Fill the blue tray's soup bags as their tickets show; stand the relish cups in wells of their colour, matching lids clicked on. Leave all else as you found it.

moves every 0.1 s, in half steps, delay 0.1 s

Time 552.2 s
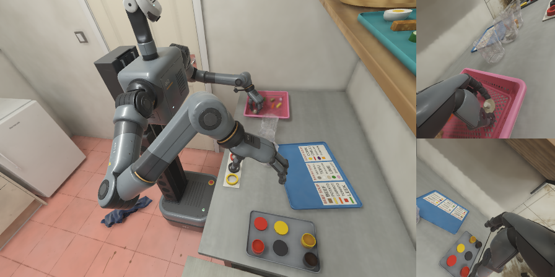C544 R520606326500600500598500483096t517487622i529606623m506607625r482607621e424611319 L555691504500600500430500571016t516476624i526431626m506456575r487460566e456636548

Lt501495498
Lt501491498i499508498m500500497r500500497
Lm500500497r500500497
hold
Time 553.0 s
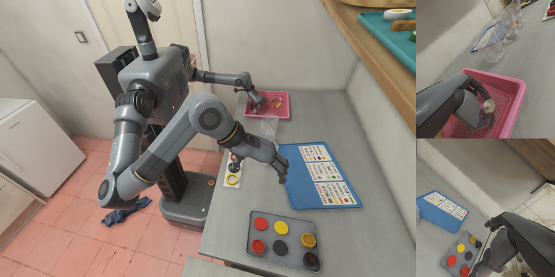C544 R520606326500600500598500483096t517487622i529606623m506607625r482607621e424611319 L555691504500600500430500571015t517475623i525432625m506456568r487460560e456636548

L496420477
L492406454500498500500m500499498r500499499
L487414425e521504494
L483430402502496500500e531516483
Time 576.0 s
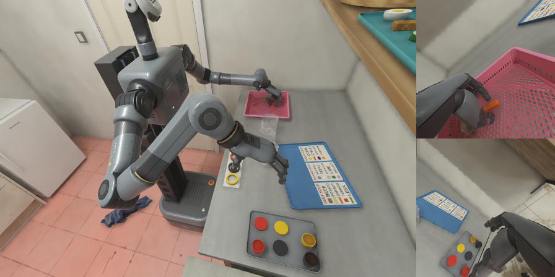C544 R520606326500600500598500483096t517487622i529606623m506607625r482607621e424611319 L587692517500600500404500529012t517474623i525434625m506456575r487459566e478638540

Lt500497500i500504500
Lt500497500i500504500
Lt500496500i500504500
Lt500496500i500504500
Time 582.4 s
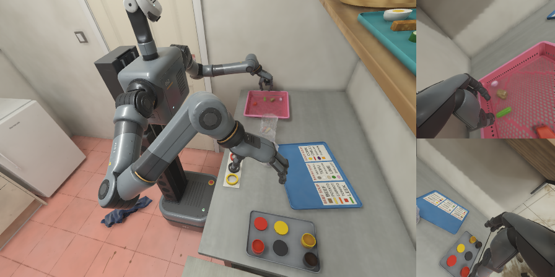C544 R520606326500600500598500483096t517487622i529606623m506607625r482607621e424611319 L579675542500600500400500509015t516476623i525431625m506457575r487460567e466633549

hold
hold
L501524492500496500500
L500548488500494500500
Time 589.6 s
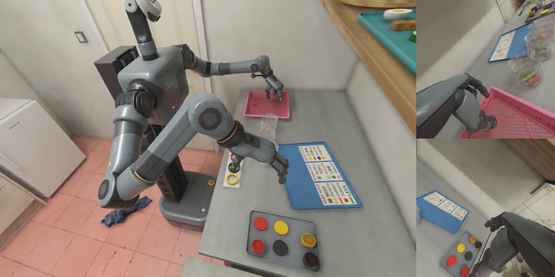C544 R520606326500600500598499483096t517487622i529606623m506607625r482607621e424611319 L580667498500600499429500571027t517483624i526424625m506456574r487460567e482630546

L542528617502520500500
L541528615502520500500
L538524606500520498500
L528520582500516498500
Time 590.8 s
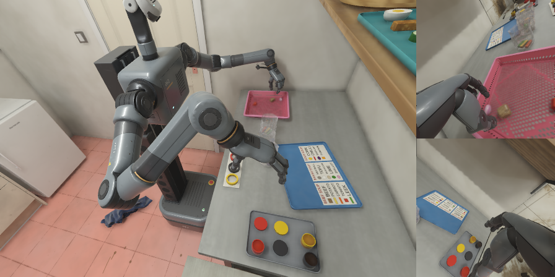C544 R520606326500600500598500483096t517487622i529606623m506607625r482607621e424611319 L593676534500600500446500584027t517483624i526424625m506456574r487460567e496621544

L489556494500490500500
L494552497500494498500
L496548497
L498540498500498500500
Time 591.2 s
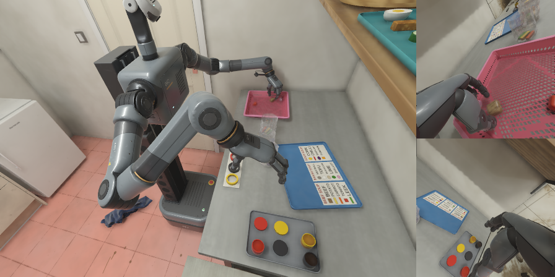C544 R520606326500600500598500483096t517487622i529606623m506607625r482607621e424611319 L591687533500600500440500580027t517483624i526424625m506456574r487460567e493626543

L500524500
hold
hold
Lt500495500i500502500
Lt500490500i499508500
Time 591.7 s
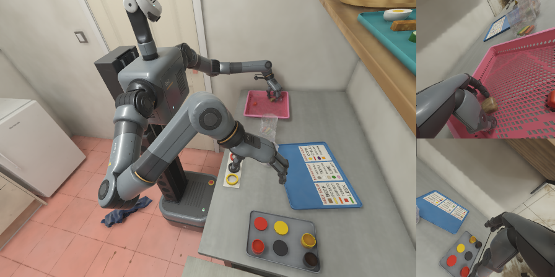C544 R520606326500600500598500483096t517487622i529606623m506607625r482607621e424611319 L591692533500600500440500580027t517483624i526424625m506456574r487460567e493627541

Lt500486500i499511500
Li499511500
Lt500496500i500505500
Lt501499499i500503499
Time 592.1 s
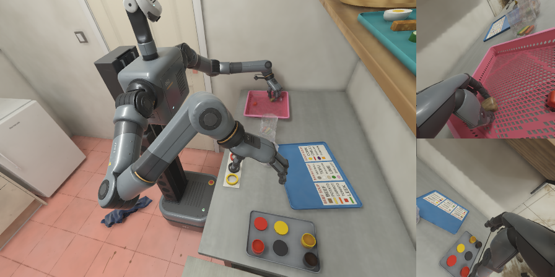C544 R520606326500600500598500483096t517487622i529606623m506607625r482607621e424611319 L591692533500600500440500580012t517473624i525432625m506456574r487460567e493627541

Lt501494498i499506498m500500498r500500498
Lt501492498i499507498m500500497r500500497
Lt501490498i499508498m500500497
Lt501491498m500500497r500500497
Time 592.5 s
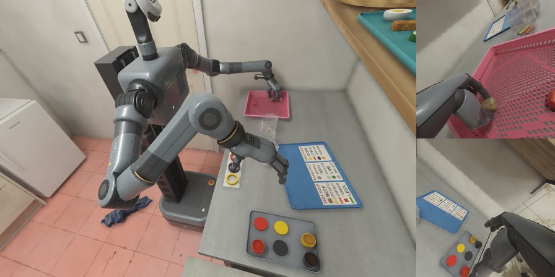C544 R520606326500600500598500483096t517487622i529606623m506607625r482607621e424611319 L591692533500600500440500580011t516473624i525434625m506456573r487460565e493627541

Lm500500497r500500497
Lt502492498m500500497r500500497
hold
L500496500m500500497r500500497
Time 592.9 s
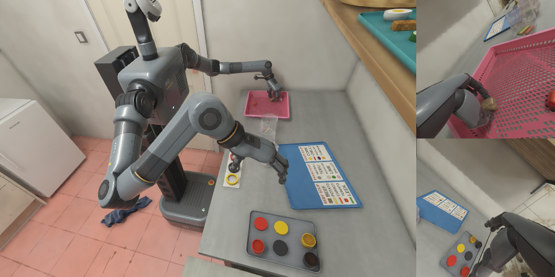C544 R520606326500600500598500483096t517487622i529606623m506607625r482607621e424611319 L590692533500600500440500580010t516472624i525434625m506456569r487460561e493627541

L500474500
L499448496
L492424474500498500500m500500497r500499498
L482416450500496500500
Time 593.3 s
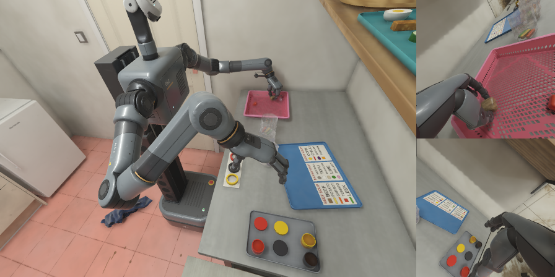C544 R520606326500600500598500483096t517487622i529606623m506607625r482607621e424611319 L591686532500600500440500580010t516472623i525434625m506456566r487460558e492626543

L471430420500494500500
L463456396500492502500m500499499r500498499
L461468386500490502500
L461470384500490500500
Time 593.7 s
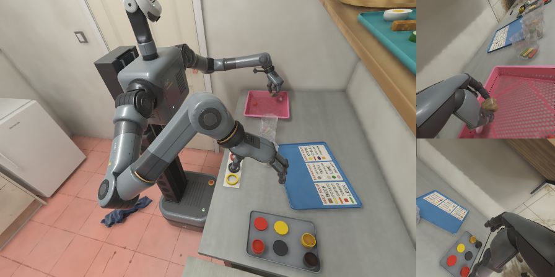C544 R520606326500600500598500483096t517487622i529606623m506607625r482607621e424611319 L585672516500600501436499577011t516472623i525434625m506456564r487458557e485626548

L463468384498490500500
L461470386498490500500
L461472386498490500500
L461474384500490500500
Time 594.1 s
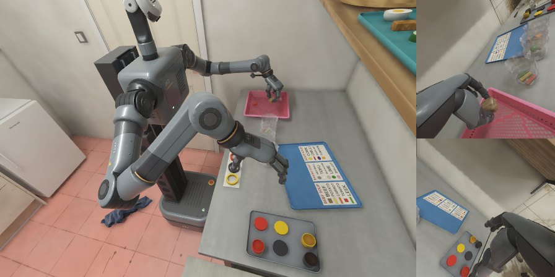C544 R520606326500600500598500483096t517487622i529606623m506607625r482607621e424611319 L577665492500600501430500572011t516472623i525434625m506455563r486457556e482630547

L461480384500492502500
L461486386498492500500
L468506405498492500500
L476526431500494500500
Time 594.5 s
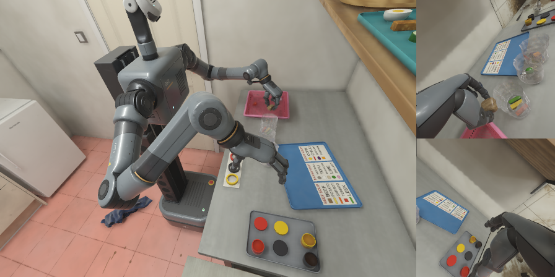C544 R520606326500600500598500483096t517487622i529606623m506607625r482607621e424611319 L569660466500600500426500567011t516472623i525434625m506455563r486457556e486635539

L486548463
L496564487
L500564500t503492499
L500550502t502494499i499506499
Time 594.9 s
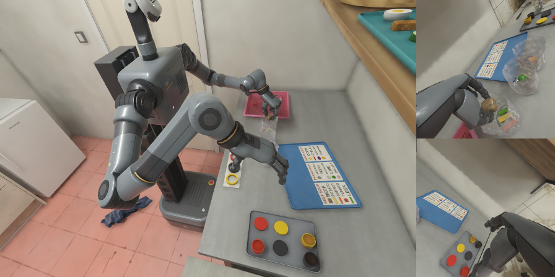C544 R520606326500600500598500483096t517487622i529606623m506607625r482607621e424611319 L565670456500600501424500565011t516472623i525434625m506455563r486457556e486639534

L498530502t501498500i500502500
Lt499500500i500499500
L500502500t499501500
Lt500502500i500498500
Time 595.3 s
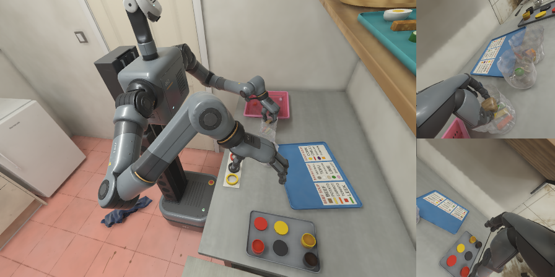C544 R520606326500600500598500483096t517487622i529606623m506607625r482607621e424611319 L565677457500600500424500565012t516473624i525433625m506455563r486457556e483641534

Lt500503500i500498500
Lt500504500i500496500
Lt500504500i500498500m500501503r500501502
Lm500501507r500502506
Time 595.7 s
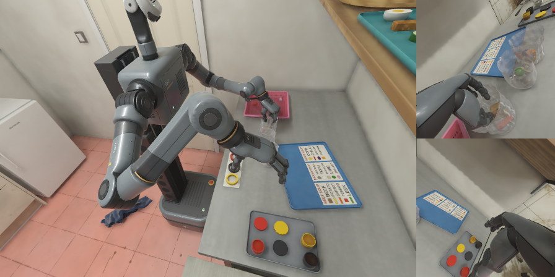C544 R520606326500600500598500483096t517487622i529606623m506607625r482607621e424611319 L565677457500600500424500565016t516475624i526430625m506455563r486457556e483641534

Lt501502500m500502507r500502508
Lm500500507r500502506
L500498500m500500505r500500504
L500480500r500500503
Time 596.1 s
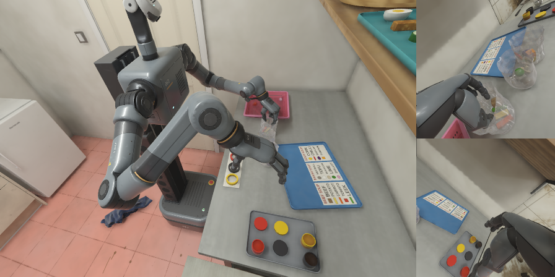C544 R520606326500600500598500483096t517487622i529606623m506607625r482607621e424611319 L565677457500600500424500565019t516478624i526429625m506457571r487460564e483641534

L500454502m500500502
L499432518500498500500
L497422538500496500500
L496446570500494500500t500502500i500498500
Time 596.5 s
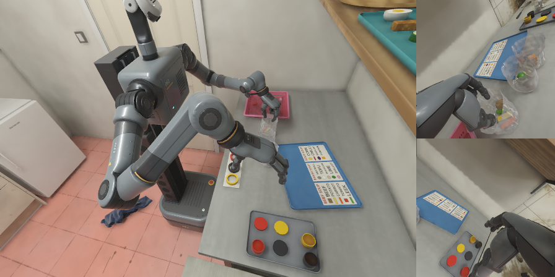C544 R520606326500600500598500483096t517487622i529606623m506607625r482607621e424611319 L565670457500600500424500565020t517479624i526429625m506457574r487460566e485639535

L493484600500492502500
L491508618500492502500
L491516620500492500500e429482544
L493522619500490500500e429486534
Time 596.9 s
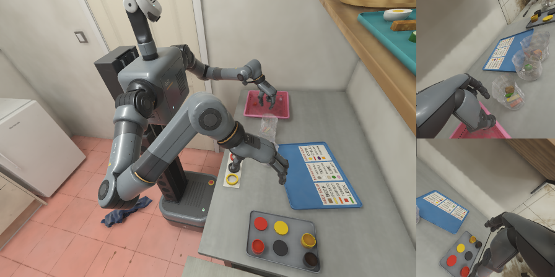C544 R520606326500600500598500483096t517487622i529606623m506607625r482607621e424611319 L564662478500600500420500560022t517480624i526427625m506457575r487460567e476634546

L492528616500490500500
L492532616500490500500
L494532615500490500500
L495530611500492500500
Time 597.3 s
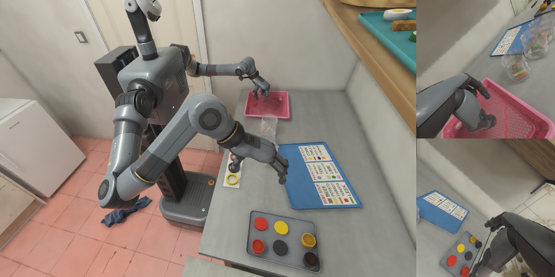C544 R520606326500600500598500483096t517487622i529606623m506607625r482607621e424611319 L562668503500600500416501554022t517480624i526427625m506457575r487460567e461630552

L494528606502492500500
L493524584502492500500
L496516558
L499508530500498500500
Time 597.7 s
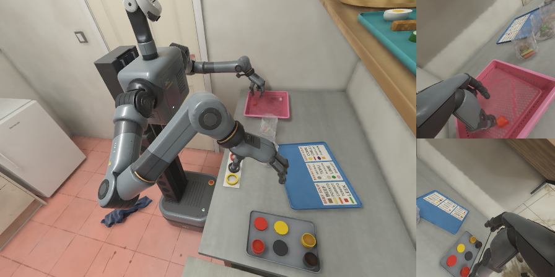C544 R520606326500600500598500483096t517487622i529606623m506607625r482607621e424611319 L561674525500600500413500549022t517480624i526427625m506457575r487460567e453627555

L500502510
hold
hold
hold
L499524494502502502500
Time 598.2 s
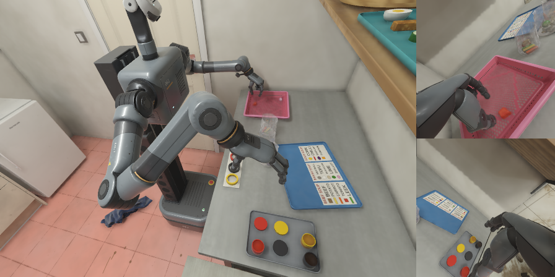C544 R520606326500600500598500483096t517487622i529606623m506607625r482607621e424611319 L560675529500600500412500548022t517480624i526427625m506457575r487460567e453627555

L498546489502506502500
L498556489500506500500
L497554493
L496550497500502500500
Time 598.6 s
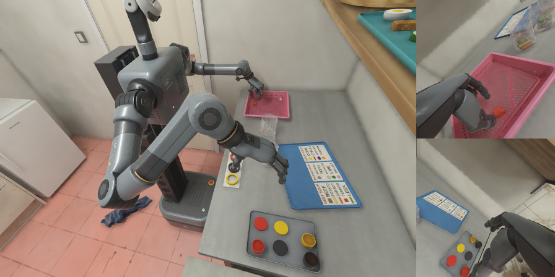C544 R520606326500600500598500483096t517487622i529606623m506607625r482607621e424611319 L560683527499600500414499551022t517480624i526427625m506457575r487460567e453629554

L498540500
L500522500
hold
hold
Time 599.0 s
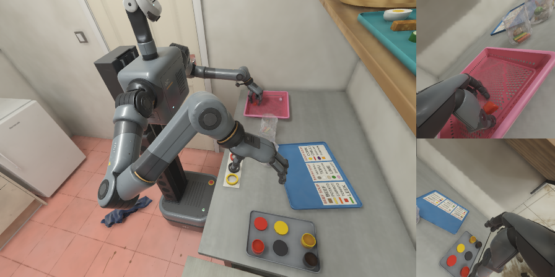C544 R520606326500600500598500483096t517487622i529606623m506607625r482607621e424611319 L560691527499600500414499552022t517480624i526427625m506457575r487460567e454631552

Lt500495500i499504500
L500500500t500490500i499510500
Lt500487500i499513500
Lt501494499i500505499m500500499r500500499
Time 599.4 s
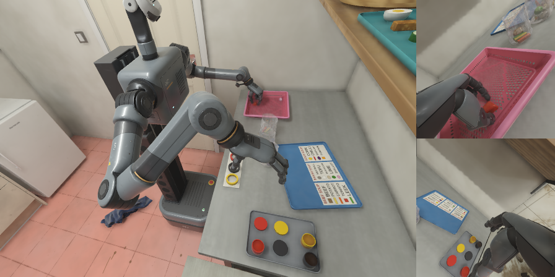C544 R520606326500600500598500483096t517487622i529606623m506607625r482607621e424611319 L560691527499600500414499552013t517474624i525433625m506457575r487460567e454631552

Lt501495498i500504498m500500497r500500497
Lt501493498i500506498
Lm500500497r500500497
Lm500500497
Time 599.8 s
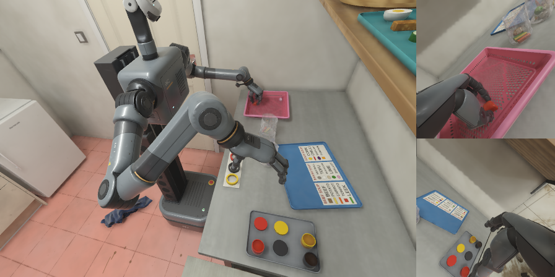C544 R520606326500600500598500483096t517487622i529606623m506607625r482607621e424611319 L560691527499600500414499552007t516470623i525436625m506457572r487460564e454631552

Lr500499498
hold
hold
L500472500
L499442496500498500500
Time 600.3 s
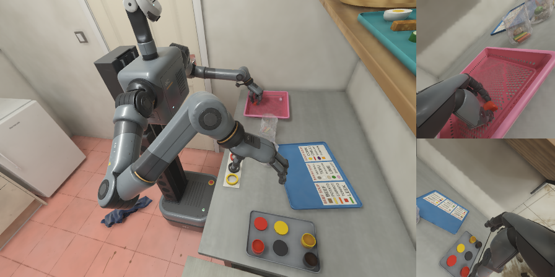C544 R520606326500600500598500483096t517487622i529606623m506607625r482607621e424611319 L560691527499600500414500552007t516470623i525437625m506457569r487459562e454631552

L502424476500490500500
L503422450500482500500
L504434418500468500500e512528478
L507450392500456500500e528550458
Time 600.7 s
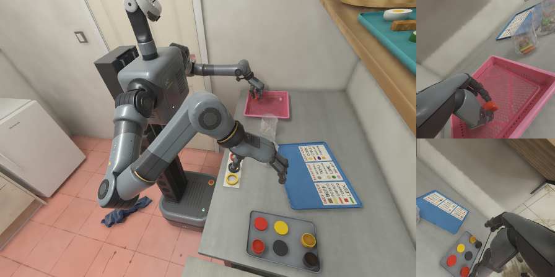C544 R520606326500600500598500483096t517487622i529606623m506607625r482607621e424611319 L560679524500600500412500547007t516470623i525437625m506457569r487459562e453629554

L510456376500450500500e546558445
L510458374500448500500
L510462374500448500500
L510466374500448498500
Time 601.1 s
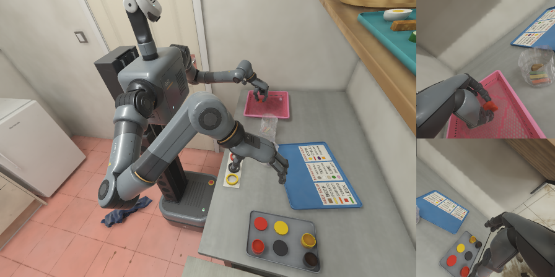C544 R520606326500600500598500483096t517487622i529606623m506607625r482607621e424611319 L562667497499600500401499512007t516470623i525437625m506457569r487459562e462641543

L510472372500448498500
L510480374500450500500
L507496388500458500500
L506516410500466498500
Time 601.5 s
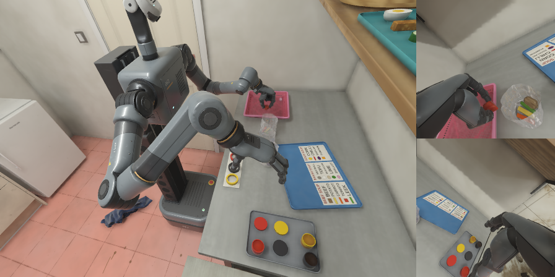C544 R520606326500600500598500483096t517487622i529606623m506607625r482607621e424611319 L564661470500600500404500473007t516470623i525437625m506457569r487459562e482649521

L503544450500480500500
L501566484
L500568502e482506511
L499556504t501497500i499504499e485502514
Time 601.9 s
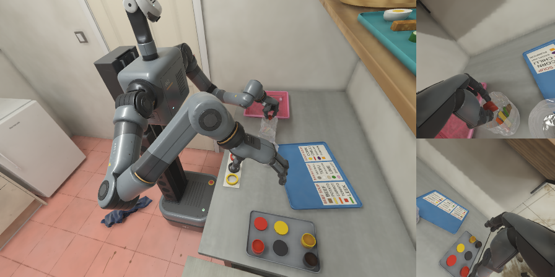C544 R520606326500600500598500483096t517487622i529606623m506607625r482607621e424611319 L565669456500600500409500458007t516470623i525437625m506457569r487459562e485651509

L500532502500500500500t501499500i500501500
Lt500501500i500499500
L500502498i500499500
L500500500t500502500i500498500
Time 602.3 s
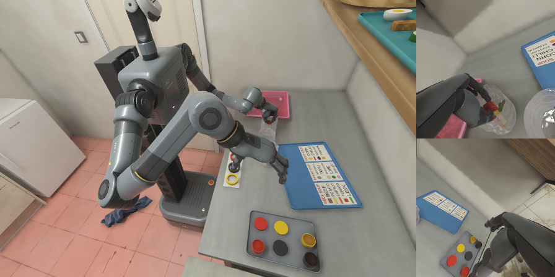C544 R520606326500600500598500483096t517487622i529606623m506607625r482607621e424611319 L565676457500600500409500458008t516471624i525436625m506457569r487459562e483651510

Lt500502500i500497500
Lt500505500i500496500m500500502r500500502
Lm500500503r500501503
Lt501503500m500500504r500501504
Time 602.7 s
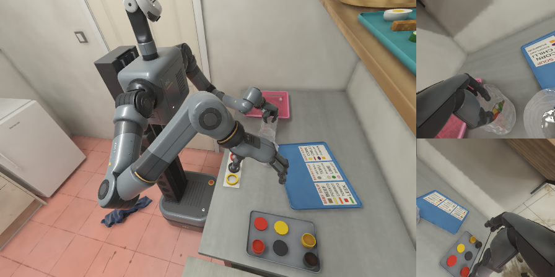C544 R520606326500600500598500483096t517487622i529606623m506607625r482607621e424611319 L565676457500600500409500458012t516473624i525433625m506457570r487459562e483651510

Lm500500503
L500494500m500500502r500500502
L500470500
L503442507500498500500m500500501
